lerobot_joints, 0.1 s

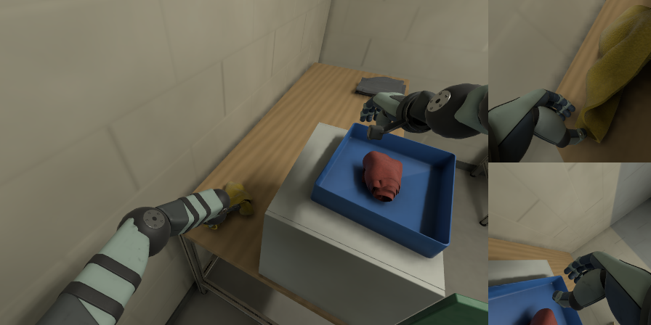R joints 170 34 18 114 29 3 -25, 557 -271 478, 36 -1 -93, 93 0 36, 33, tips 12 16 104, 17 62 105, 3 62 105, -11 63 102. L joints 78 -1 53 45 59 22 6, 610 140 22, 1 0 -100, -75 -66 -1, 33, tips 12 -16 104, 18 -62 105, 3 -62 105, -11 -63 102. Torso joints 827. Base. Head 0 43. Camera 138 -1 765, 73 0 -69, 0 -100 0
{"right_j1.pos": 170.0, "right_j2.pos": 34.3, "right_j3.pos": 17.9, "right_j4.pos": 113.7, "right_j5.pos": 29.2, "right_j6.pos": 3.2, "right_j7.pos": -24.5, "right_grip.pos": 41, "right_thumb_x.pos": 12.2, "right_thumb_y.pos": 16.5, "right_thumb_z.pos": 104.3, "right_index_x.pos": 17.4, "right_index_y.pos": 62.4, "right_index_z.pos": 105.2, "right_middle_x.pos": 3.3, "right_middle_y.pos": 62.2, "right_middle_z.pos": 105.3, "right_ring_x.pos": -10.6, "right_ring_y.pos": 62.7, "right_ring_z.pos": 102.2, "left_j1.pos": 78.4, "left_j2.pos": -1.2, "left_j3.pos": 53.5, "left_j4.pos": 44.6, "left_j5.pos": 58.5, "left_j6.pos": 21.6, "left_j7.pos": 5.9, "left_grip.pos": 41, "left_thumb_x.pos": 12.5, "left_thumb_y.pos": -16.4, "left_thumb_z.pos": 104.4, "left_index_x.pos": 17.5, "left_index_y.pos": -62.3, "left_index_z.pos": 105.2, "left_middle_x.pos": 3.0, "left_middle_y.pos": -62.1, "left_middle_z.pos": 105.5, "left_ring_x.pos": -10.5, "left_ring_y.pos": -62.8, "left_ring_z.pos": 102.4, "t1.pos": 827.0, "forward.pos": 0.0, "left.pos": 0.0, "turn_left.pos": 0.0, "pan.pos": 0.1, "tilt.pos": 43.1}

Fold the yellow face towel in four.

{"right_j1.pos": 170.0, "right_j2.pos": 34.3, "right_j3.pos": 17.9, "right_j4.pos": 113.7, "right_j5.pos": 29.2, "right_j6.pos": 3.2, "right_j7.pos": -24.5, "right_grip.pos": 41, "right_thumb_x.pos": 12.3, "right_thumb_y.pos": 16.2, "right_thumb_z.pos": 104.3, "right_index_x.pos": 17.4, "right_index_y.pos": 62.5, "right_index_z.pos": 105.2, "right_middle_x.pos": 3.3, "right_middle_y.pos": 62.6, "right_middle_z.pos": 105.3, "right_ring_x.pos": -10.6, "right_ring_y.pos": 62.8, "right_ring_z.pos": 102.2, "left_j1.pos": 77.1, "left_j2.pos": -2.9, "left_j3.pos": 52.9, "left_j4.pos": 40.5, "left_j5.pos": 57.5, "left_j6.pos": 20.3, "left_j7.pos": 4.2, "left_grip.pos": 42, "left_thumb_x.pos": 12.3, "left_thumb_y.pos": -16.5, "left_thumb_z.pos": 104.6, "left_index_x.pos": 17.6, "left_index_y.pos": -62.9, "left_index_z.pos": 105.3, "left_middle_x.pos": 3.0, "left_middle_y.pos": -62.2, "left_middle_z.pos": 105.5, "left_ring_x.pos": -10.5, "left_ring_y.pos": -63.6, "left_ring_z.pos": 102.3, "t1.pos": 827.0, "forward.pos": 0.1, "left.pos": 0.0, "turn_left.pos": 0.0, "pan.pos": 0.1, "tilt.pos": 43.1}
